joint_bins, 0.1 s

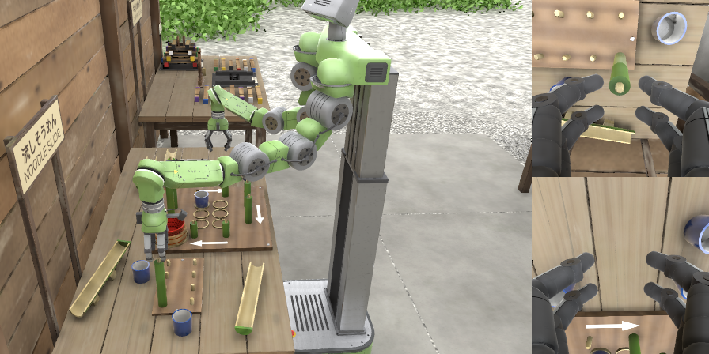R joints 35 -10 69 47 130 134 -85, 440 -450 132, 0 0 -100, -100 0 0, 51, tips 19 -33 147, 18 34 146, -18 34 146, -18 -34 147. L joints 27 45 34 24 46 -128 -71, 614 466 215, 0 0 -100, 0 100 0, 34, tips 18 25 147, 18 -25 147, -18 -26 147, -18 25 147. Torso joints 710. Base. Camera 422 1646 1086, -9 -88 -47, -100 8 3

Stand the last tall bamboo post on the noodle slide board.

128 128 128 128 128 128 128 104 128 128 128 128 128 128 128 128 128 128 128 128 128 126 125 130 125 132 125 55 128 124 128 128 133 128 128 132 128 128 124 128 128 128 128 128
